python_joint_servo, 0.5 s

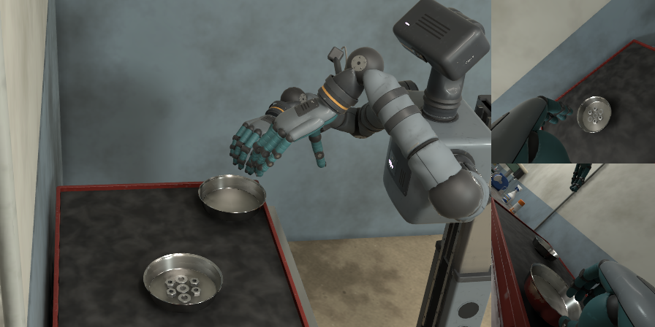R joints -8 50 16 132 90 -48 -35, 402 -156 65, 48 40 -78, 44 65 62, 28, tips 15 26 124, 21 68 125, 4 71 125, -12 69 122, -28 72 109. L joints 136 51 -87 102 98 -98 52, 409 180 287, 0 0 -100, -100 0 0, 96, tips 15 12 123, 21 -106 124, 4 -106 125, -13 -107 122, -28 -104 102. Torso joints 732. Camera 765 1376 1040, -19 -83 -52, -98 18 8
right.servo_j([-0.139, 0.869, 0.274, 2.297, 1.572, -0.837, -0.606])
right.gripper.move(0.028)
right.move_thumb(0.015, 0.026, 0.124)
right.move_index(0.021, 0.068, 0.125)
right.move_middle(0.004, 0.071, 0.125)
right.move_ring(-0.012, 0.069, 0.122)
right.move_little(-0.028, 0.072, 0.109)
left.servo_j([2.374, 0.883, -1.520, 1.774, 1.706, -1.718, 0.907])
left.gripper.move(0.096)
left.move_thumb(0.015, 0.012, 0.123)
left.move_index(0.021, -0.106, 0.124)
left.move_middle(0.004, -0.106, 0.125)
left.move_ring(-0.013, -0.107, 0.122)
left.move_little(-0.028, -0.104, 0.102)
torso.move(0.732)

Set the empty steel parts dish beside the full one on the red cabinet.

right.servo_j([-0.151, 0.812, 0.175, 2.252, 1.521, -0.788, -0.695])
right.gripper.move(0.027)
right.move_index(0.021, 0.068, 0.126)
right.move_middle(0.004, 0.068, 0.126)
right.move_ring(-0.012, 0.068, 0.122)
right.move_little(-0.028, 0.071, 0.109)
